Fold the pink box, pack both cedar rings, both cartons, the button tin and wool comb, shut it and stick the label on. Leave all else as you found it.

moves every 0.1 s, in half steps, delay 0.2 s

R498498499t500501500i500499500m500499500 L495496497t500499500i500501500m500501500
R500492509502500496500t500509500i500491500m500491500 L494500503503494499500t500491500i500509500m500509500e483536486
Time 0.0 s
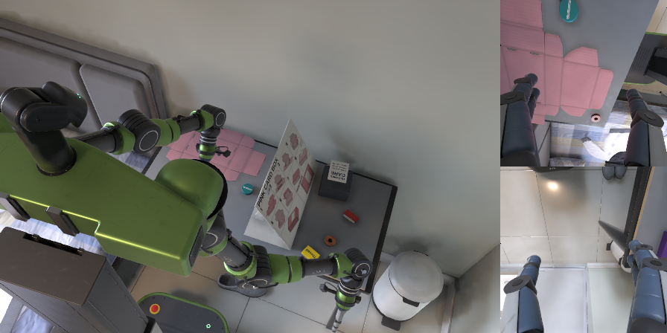C557 R579880357500600500529500596126t500425646i512574647m488574647e503795359 L465858483500600500471500404126t500575645i512426647m488426647e421755446

R504484523506498494500t500512500i500488500m500488500 L488504509508486498500t500488500i500512500m500512500e458578465
R505478537510498490500t500511500i500489500m500489500 L481508514511478497500t500489500i500511500m500511500
R505474544511498488500t500510499i500490499m500490499 L475508516514474496500t500489500i500511500m500511500
R503470552515498485500t500511500i500489500m500489500 L474510518519468495500t500489500i500511500m500511500
R503458568519494478500t500511500i500489500m500489500 L470512518524460490500t500489500i500511500m500511500
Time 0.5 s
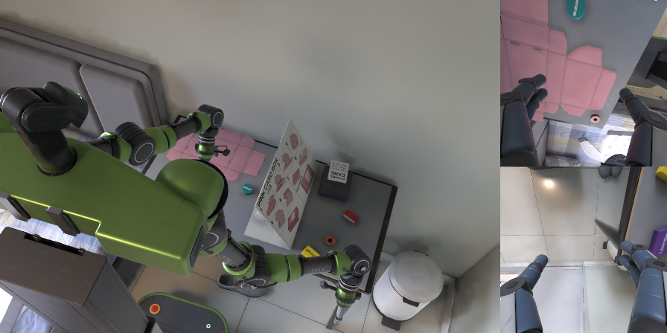C557 R580877361503600503529496596106t500438646i512561647m488561647e502796360 L464859485501600504478504402107t500563646i512439647m488439647e416764442

R499446584524492472500t500512500i500488500m500488500 L464510512529452484500t500489500i500511500m500511500
R493436592528488470500t500511500i500489500m500489500 L453498499532448479500t500495500i500503500m500504500
R485428593529488468500t500511500i500489500m500489500 L441478479534444475500t500500499i500501500
R483422589531488469500t500511500i500488500m500488500 L430454461531444473500t500497500i500503500m500503500
R482418586530488471500t500512500i500488500m500488500 L420432447527442472500t500486499i500511499m500511499
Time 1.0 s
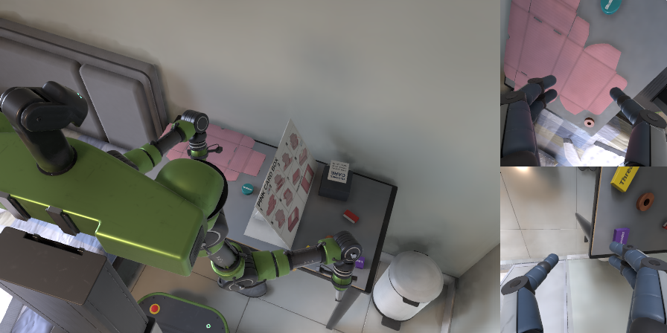C557 R581868376519597517522479595072t500455646i512544647m488544647e493798360 L457861489505597522509522403079t500549646i512452647m488452647e402782429

R483416584530488475500t500508500i500493500m500493500 L412412436523444471500t500499500i500500499m500500499
R485416585529488480500t500507499i500495499m500495499 L408400431515444472500t500501500i500499500m500499500
R487416586529490484500t500502500i500498500m500498500 L405394432510444474500i500497500
R487418589526490489500t500506499i500495499m500495499 L403396435502444476500
R491422591525492496500t500515496i500488498m500488498 L402402441493440480500
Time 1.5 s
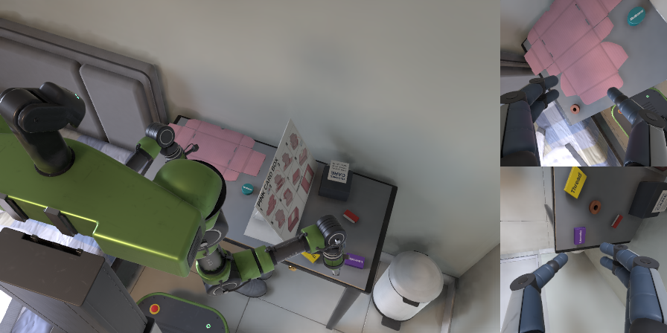C557 R578852394533586538509457590046t500469645i512531646m488531646e481800357 L441846478510591541550531419073t500545646i512455646m488455646e379798402

R496424594525492500500t500501500i500499500m500499500 L404412451484440484500
R501428597524492506500t500497501i500501501m500501501 L407428465475438488500
R505430599522490510500 L413444479468440492500
R508430601518490512500 L420458492463440496500
R508430598518490512500 L425466500460442498500
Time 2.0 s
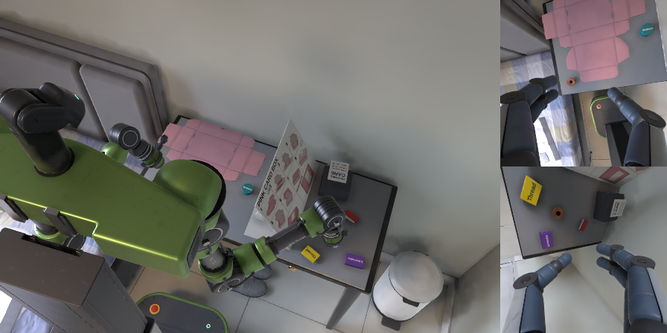C557 R577837413532578554503443582037t500473645i512527646m488527646e483800359 L422828468505593536581517444074t500546646i512455646m488455647e367800385

R504428596517490511500 L428468502460444498500
R497426592517488511500 L429462493461442497500
R486422591518488508500 L428450474464442494500
R481428576518488505500 L438446463472446493500
R484448550 L458460468482464495500
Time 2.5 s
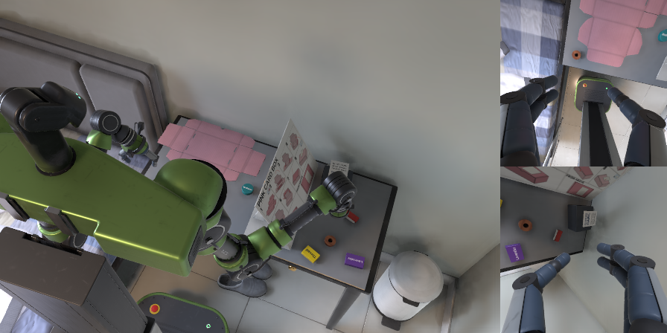C557 R578824432523574563503435576039t500471645i512528647m488528647e495797367 L409822467499599513597505474074t500546646i512455646m488455647e368800389

L477478480
L491492491
hold
hold
hold
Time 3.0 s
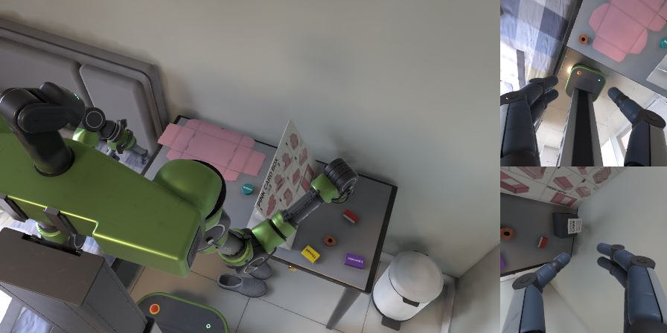C557 R576815442518569570501429570039t500471645i512528647m488528647e499795371 L401815462500600500600500498074t500546646i512455646m488455647e367800388

hold
R496498495 L496498498
R496496495 L495498497
R496496495
hold
hold
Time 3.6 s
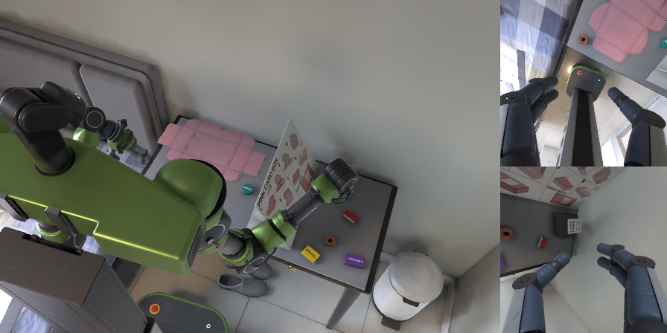C557 R576815442518569570501429570039t500471645i512528647m488528647e499795371 L401815462500600500600500498074t500546646i512455646m488455647e367800388

hold
B502502498
B508511492
B518523482
B527534474
B530537471
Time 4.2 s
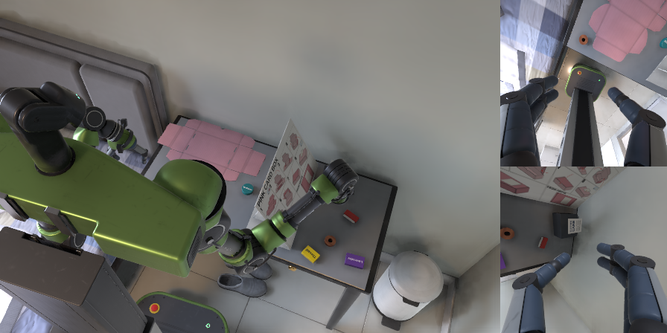C557 R576815441518569570502429570039t500471645i512528647m488528647e498795372 L401814462500600501600500497074t500546646i512455646m488455647e367800390

B527534474
B519524482
hold
hold
hold
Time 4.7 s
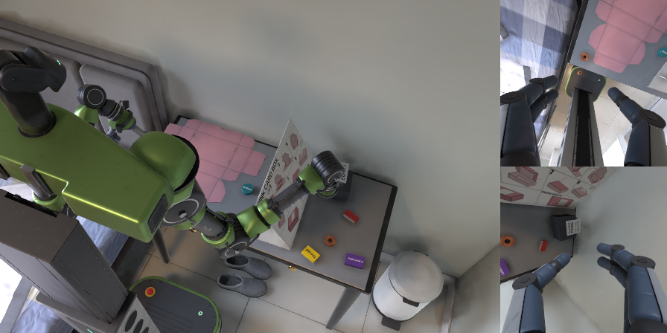C557 R570814447524570567507429570039t500471645i512528647m488528647e488795382 L398816483501600500599499489074t500546646i512455646m488455647e359800412

hold
hold
hold
hold
hold
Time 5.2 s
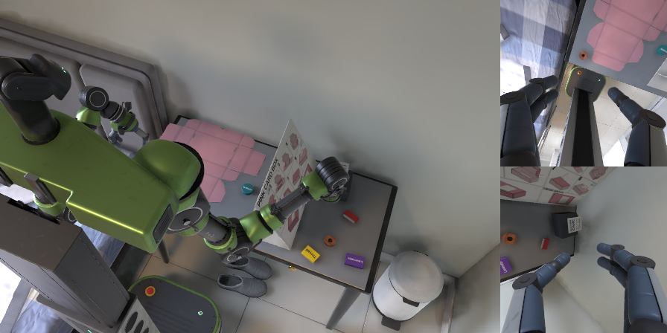C557 R572815443524569568508429570039t500471645i512528647m488528647e488795382 L400814480500600501599500488074t500546646i512455646m488455647e359800411

hold
hold
hold
hold
hold
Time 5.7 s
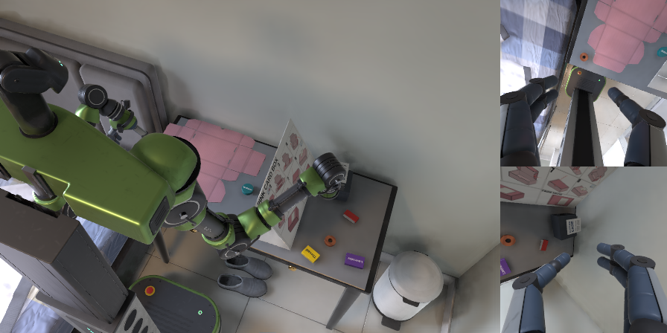C557 R571815445524569568508429570039t500471645i512528647m488528647e488795382 L399815482500600500599500488074t500546646i512455646m488455647e358800412

hold
R496500500 L496502500
R497508496e500510500 L497508496e500510500
R498518495e500520500 L497518496e500520500
R499530497e502534501 L497532496e501534503
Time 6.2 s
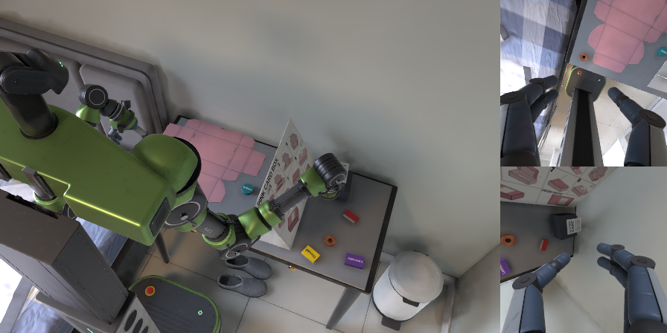C557 R571815445524569568508429570039t500471645i512528647m488528647e488795382 L399815482500600500599500488074t500546646i512455646m488455647e359800412

R498542499e502544501 L498544499e501546503
R497554501e500552500 L498556499e500552500
R498564499e498556499 L498564499e499556497
R496564498e496558498 L498566499e499556497
R497560496e498558499 L496562498e499556497
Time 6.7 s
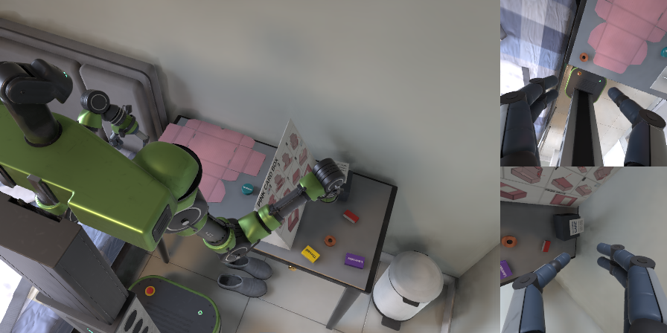C557 R571820445524569568508429570039t500471645i512528647m488528647e488802382 L399820482500600500599500488074t500546646i512455646m488455647e358807411

R496556498e500556500 L497556496e500556500
R498554499e502556501 L496556498e500556500
R498556499e502556501 L498556499e502556501
R498554499e502556501 L498554499e501556503
R498554499e502556501 L498556499e501556503
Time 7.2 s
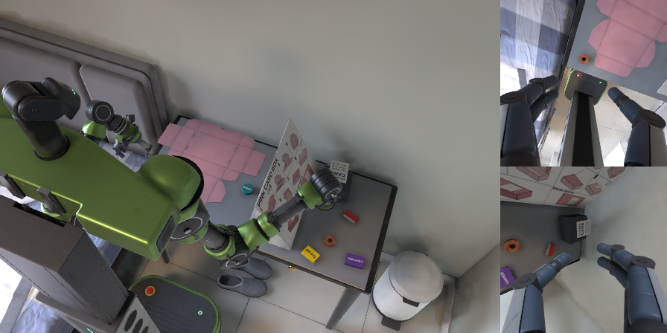C557 R571834445524569568508429570039t500471645i512528647m488528647e487813382 L399834482500600500599500488074t500546646i512455646m488455647e358818411

R498552499e502556501 L498554499e501556503
R498554499e500556500 L498556499e500556500
R498552499e502556501 L498554499e501556503
R498554499e500556500 L498556499e500556500
R498552499e502556501 L498554499e501556503
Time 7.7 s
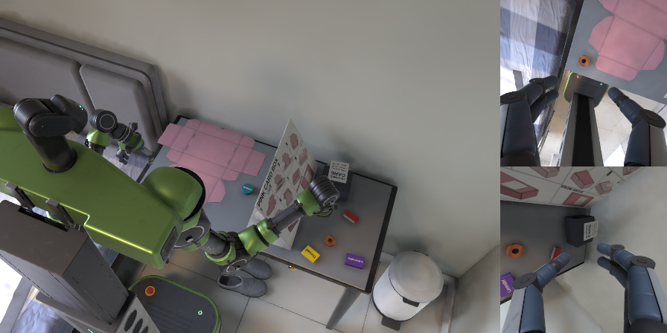C557 R571845445524569568508429570039t500471645i512528647m488528647e487824382 L399846482500600500599500488074t500546646i512455646m488455647e358829411

R498554499e500556500 L498554499e502556501
R496554498e500556500 L496554498e500556500
R496554498e500556500 L497554496e500556500
R496554498e500556500 L497556496e500556500
R498554499e500556500 L498556499e500556500
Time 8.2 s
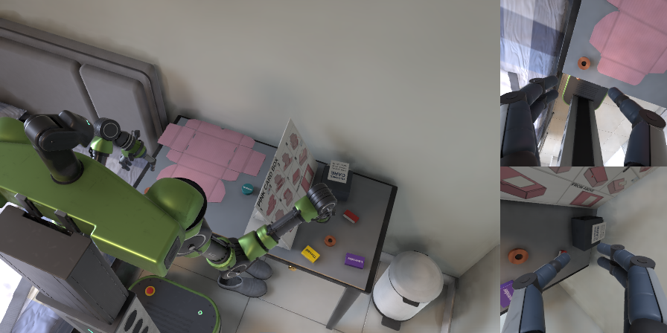C557 R571857445524569568508429570039t500471645i512528647m488528647e487836382 L399857482500600500599500488074t500546646i512455646m488455647e358841411

R498554499e502556501 L498554499e501556503
R498554499e502556501 L498554499e501556503
R498554499e502556501 L498554499e501556503
R498550499e502556501 L498552499e501556503
R498542499e504554502 L498544499e502556508
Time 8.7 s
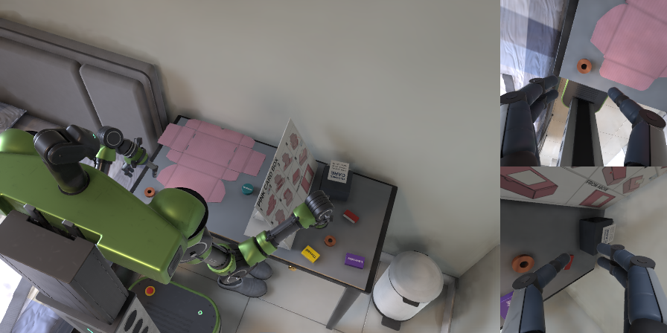C557 R571868445524569568508429570039t500471645i512528647m488528647e487847382 L399868482500600500599500488074t500546646i512455646m488455647e358852411

R498532499e505546503 L498534499e502548508
R498520499 L498522499e502532505
L498510499
hold
hold
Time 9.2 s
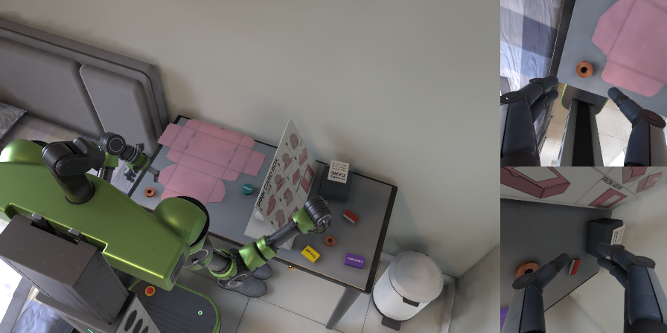C557 R571876445524569568508429570039t500471645i512528647m488528647e488857382 L399876482500600500599500488074t500546646i512455646m488455647e359862412

hold
L498512499507490492500
L496524498511482488500
L496534500506490494500
L497540501495506504500
L501554503492514510500
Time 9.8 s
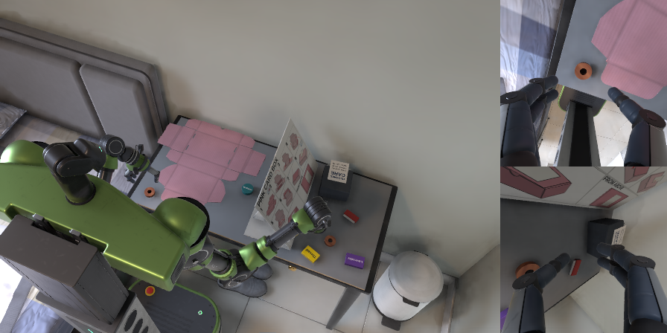C557 R571877445524569568508429570039t500471645i512528647m488528647e488857382 L399878482503600503600497492074t500546646i512455646m488455647e358863408

L501562503
L500552500
hold
hold
hold
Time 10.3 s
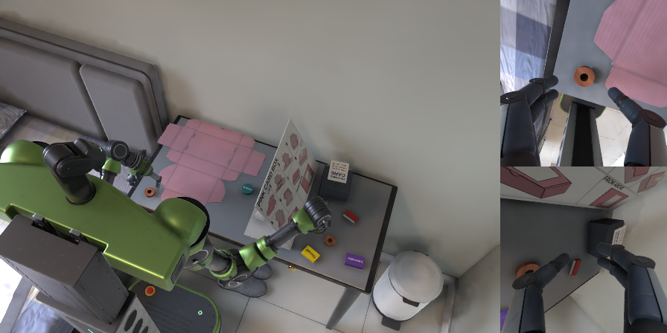C557 R571877445524569568508429570039t500471645i512528647m488528647e488857382 L399888482500600500599500488074t500546646i512455646m488455647e357863407

hold
hold
L498500499
hold
L499500497
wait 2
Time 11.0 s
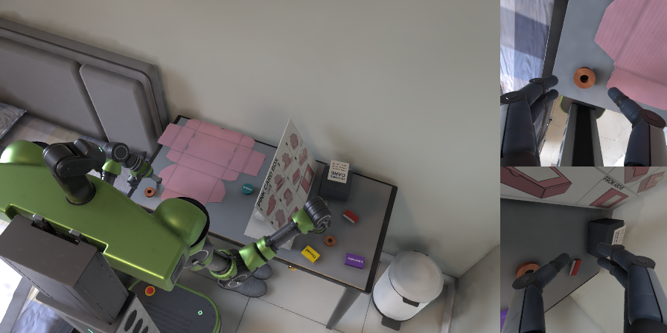C557 R571877445524569568508429570039t500471645i512528647m488528647e488857382 L399890482500600500599500488074t500546646i512455646m488455647e357862406

L501522498t500495500i500505500m500505500
L501542498
L499554497t500495500i500505500m500505500
L499552497t500495500i500505500m500505500
L498546499t500495500i500505500m500505500
L498540499t500495500i500505500m500505500
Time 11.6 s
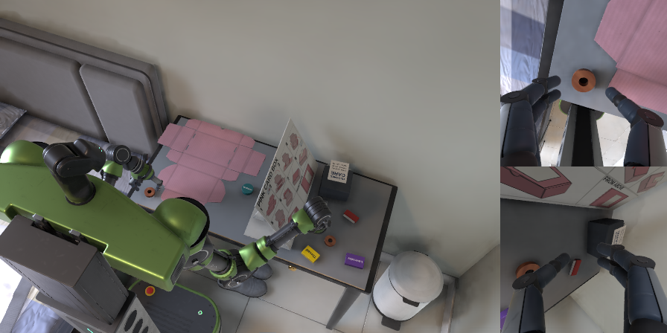C557 R571877445524569568508429570039t500471645i512528647m488528647e488857382 L400894482500600500599500488066t500542646i512459646m488458647e356862405

L498528499t500495500i500505500m500505500
Lt500495500i500505500m500505500
Lt500495500i500505500m500505500
Lt500495500i500505500
R498498499 Lt500495500i500505500m500505500
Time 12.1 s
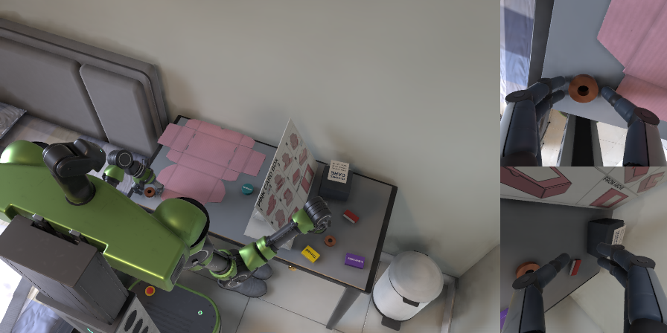C557 R571877445524569568508429570039t500471645i512528647m488528647e488857382 L400902482500600500599500488052t500535646i512466646m488464647e356862403

Lt500495500i500505500m500505500
Lt500495500i500505500m500505500
Lt500495500i500505500m500505500
L496504498t500494500i500505500m500505500
Li500505500m500505500
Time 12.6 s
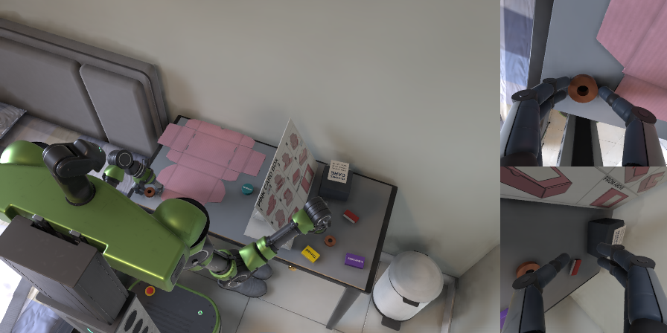C557 R571877445524569568508429570039t500471645i512528647m488528647e488857382 L400902482500600501599500488043t500531646i512473646m488467647e356862403

L496502498t500499500i500499500m500505500
Li500499500m500505500
L496496498m500505500
L496488498m500505500
L496468498m500505500
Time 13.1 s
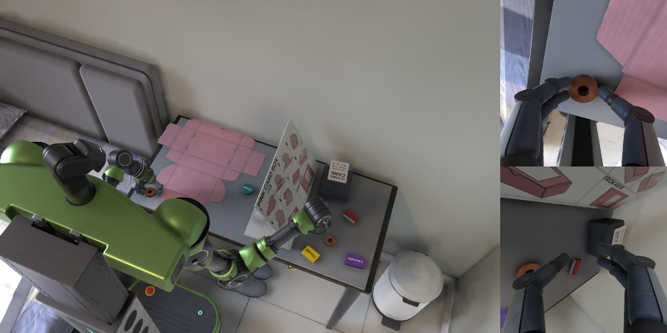C557 R571877445524569568508429570039t500471645i512528647m488528647e488857382 L400902482500600501599500488039t500530646i512475647m488473647e356862403

L498450499t500495499i500504499m500503499
L498434499t500490497i500507498m500505498
L498430499t500487496i500509497m500507497
L498446499i500508498m500508498
L498470499498500499500t500491498i500507498m500507498
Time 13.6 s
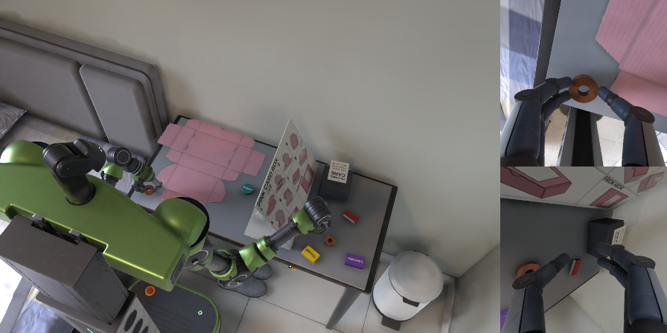C557 R571877445524569568508429570039t500471645i512528647m488528647e488857382 L400897482500600501599500488037t500529646i512475647m488476647e356862405

Lt500492498
hold
hold
hold
L545502505503520499500
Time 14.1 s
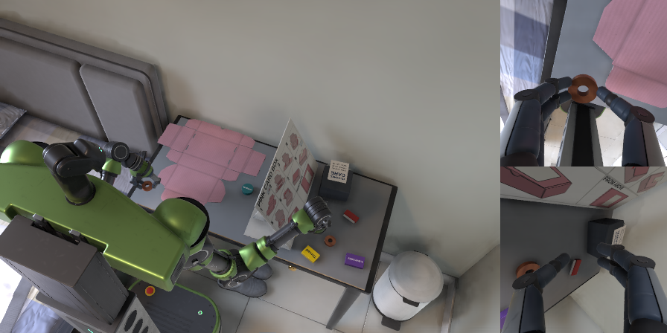C557 R571877445524569568508429570039t500471645i512528647m488528647e488857382 L400889482500600500599500488035t500527645i512475646m488476646e357862407

L593504510507538499500
L635500504510552499500
L649494491511558497500i500508498m500508498
L652488477510558494500t500490498i500509498m500509498
L652486465511558492500t500489498i500510498
L649484457508556493500t500489497m500510497
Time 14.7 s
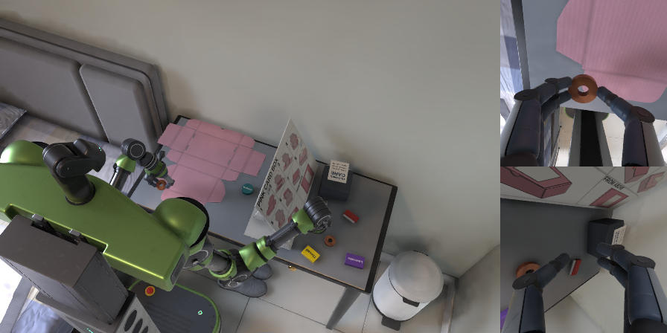C557 R571877445524569568508429570039t500471645i512528647m488528647e488857382 L417889483500600504594501465035t500528645i512475646m488476646e361862416

L648486451507554492500t500488497
L646488450505550496500
L647490449503548495500
L649492450501546498500
L650494452498544499500
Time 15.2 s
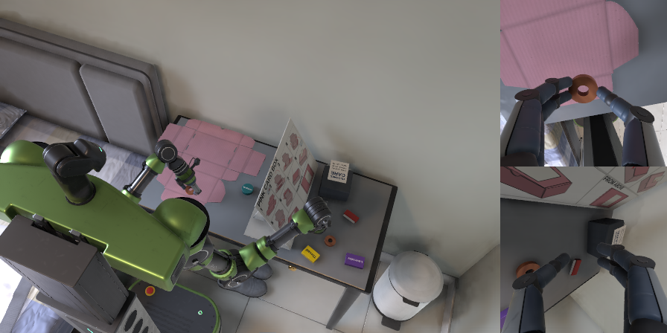C557 R571877445524569568508429570039t500471645i512528647m488528647e488857382 L447887476506599509574501433034t500527645i512476647m488476646e373860425

L649498457496542503500
L648504463494540506500
L642520475491534511500
L628540488490528515500
L587558495491518511500
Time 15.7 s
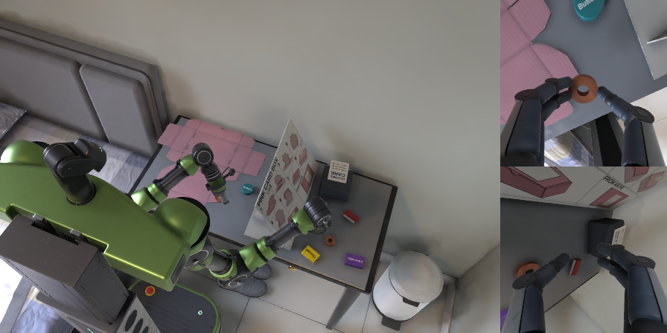C557 R571877445524569568508429570039t500471645i512528647m488528647e488857382 L477886467507600506551501414034t500527645i512476647m488476646e394852434

L547570498
L512568500
L500556500
L496536500
hold
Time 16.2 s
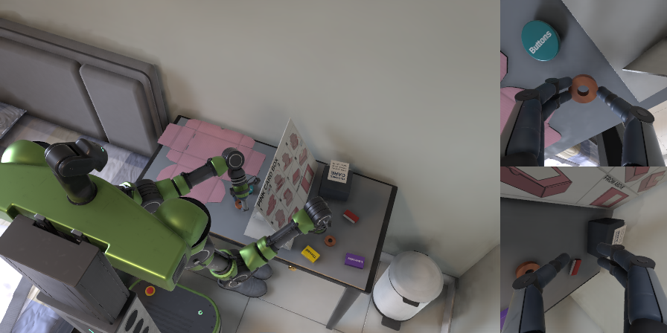C557 R571877445524569568508429570039t500471645i512528647m488528647e487857382 L495897465500600500539500408034t500527645i512476647m488476646e412840440

hold
hold
hold
Lt500491498i500508498m500507498
Lt500497499i500503499m500502499
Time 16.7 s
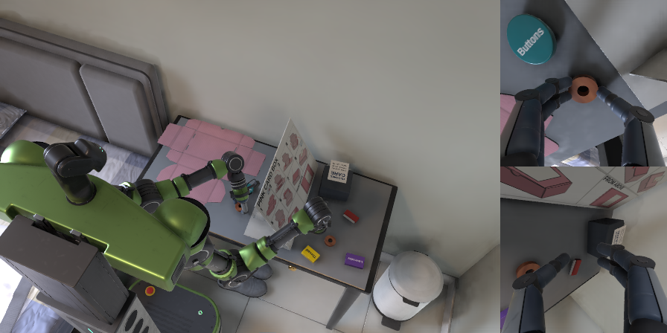C557 R571877445524569568508429570039t500471645i512528647m488528647e487857382 L494902465500600500539500408035t500528645i512476646m488476646e411840440

Lt500501500i500499500m500499500
Lt500502500i500498500m500498500
Lt500503500i500497500m500497500
Lt500504500i500495500m500496500
Lt500508500i500489500m500489500
Lt500509500i500489500m500488500
Lt500508500i500490500m500489500
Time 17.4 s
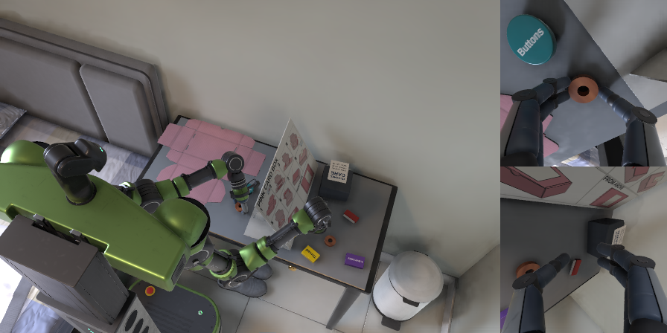C557 R571877445524569568508429570039t500471645i512528647m488528647e488857382 L494902465500600500539500408040t500531645i512473646m488473646e411840440

Lt500502500i500493500m500493500
Lt500498500i500498500m500498500
Lt500495500i500504500m500504500
L498498499t500488498i500511499m500510499
L498484499t500482496i500516498m500516498
L498464499t500485497
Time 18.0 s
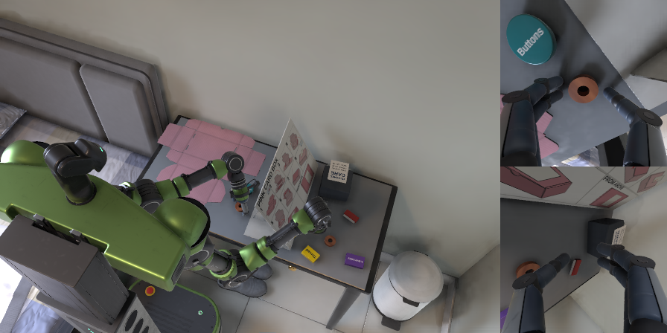C557 R571877445524569568508429570039t500471645i512528647m488528647e488857382 L494902465500600500539500408058t500538645i512462646m488462646e411840440

L498436499t500508502i500494501m500495501
L496422498t500513503i500491502m500490502
L496436498t500514503i500490502m500490502
Lt500505501i500496501m500496501
L498484499t500499500i500500499
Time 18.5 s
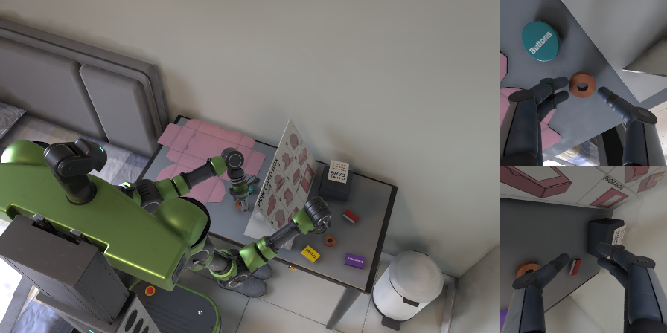C557 R571877445524569568508429570039t500471645i512528647m488528647e488857382 L494894465501600500539500408047t500532645i512468646m488469646e411840440

Li500501499
hold
hold
Lm500501500
hold
L496498500
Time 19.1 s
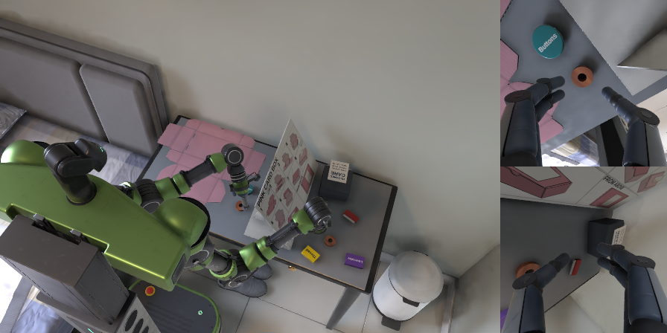C557 R571877445524569568508429570039t500471645i512528647m488528647e488857382 L494890465500600500539500408054t500536646i512465646m488465647e412840440

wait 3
R496464537498492492500 L482502524504498497500t500495500i500504501m500505500
R494430572498486483500 L468504551508496493500
R489398599498480474500 L451508571513492489500t500494499i500505500m500506499
R480384603502480471500 L441508577515492485500t500499500i500501500m500501500
R471376598507480467500 L435508576518490485500t500494499i500505499m500505499
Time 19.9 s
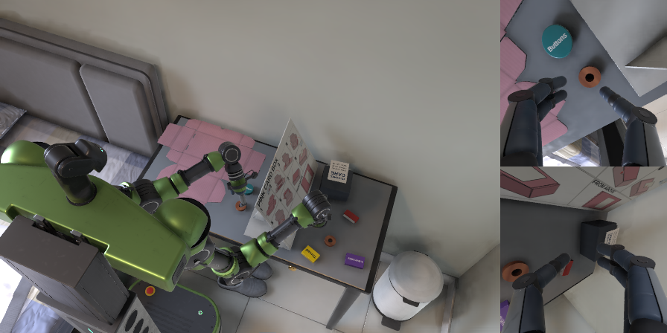C557 R571871451525569568501429571039t500471645i512528647m488528647e489856384 L492890470502600503540502409047t500532646i512468647m488469647e410841440

R463370592511480467500 L433504572518490485500t500499500i500503500m500502500
R454370584517480466500 L430502569519488486500t500495499i500504499m500504499
R447372580522478464500 L429498566520488484500t500501500i500501500m500500501
R439376578527478464500 L426496564522488485500m500499500
R431378576529476464500 L422494562521490487500
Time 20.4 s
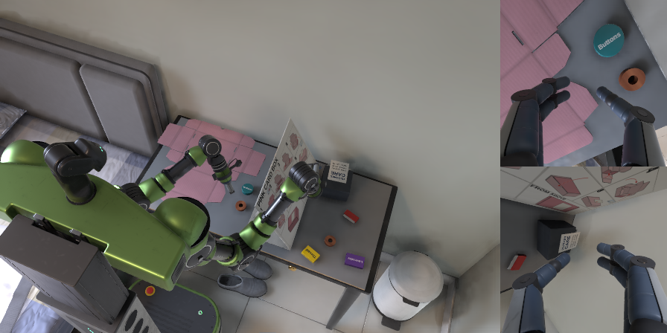C557 R565846470529559576476428565039t500471645i512528647m488528647e492853394 L479891485512598515547507412037t500527645i512472646m488473646e398848440

R421384577532476467500 L421490559521490487500
R412392577534474468500 L421488557522488489500
R402406583532472472500 L418484553522488489500
R397420587530470475500 L416482552524488490500
R392440596527470481500 L417478550523490492500
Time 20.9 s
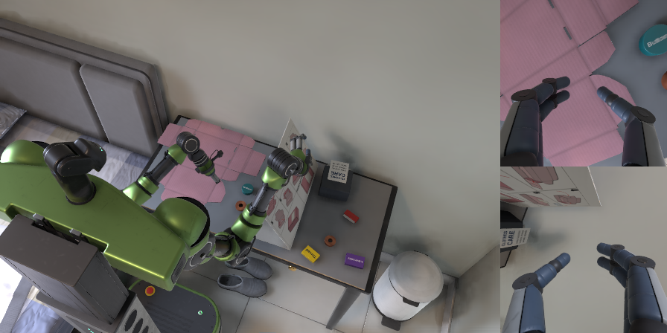C557 R551823487527535590449426544039t500471645i512528647m488528647e488852399 L464890498519593530555515418040t500529645i512472646m488472646e385855437

R388460603522470485500 L417478550522490494500
R389484610517470489500 L417478550520490497500
R391506611510470494500 L417478548519490499500
R395530611504474497500 L417478548519492499500
R402552608497476501500 L417480548518492501500
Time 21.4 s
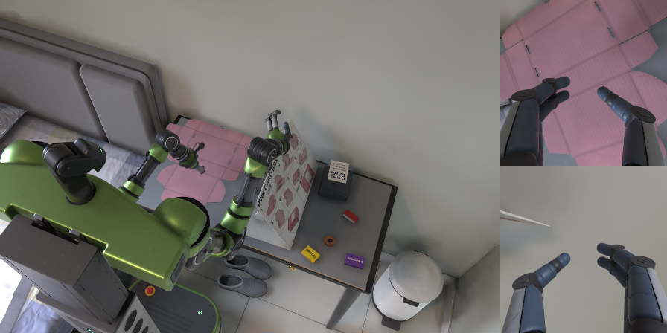C557 R531813505512519597435428522039t500471645i512528647m488528647e482852404 L450886508521588543561523424040t500529645i512472646m488472646e375858432

R411574604490480501500 L417482550516492504500
R424594597483484502500 L419486551512492507500
R439612585476488503500 L420490554510494510500
R456628572471492502500 L421494557508494511500
R475640554467496502500 L423496560505496512500
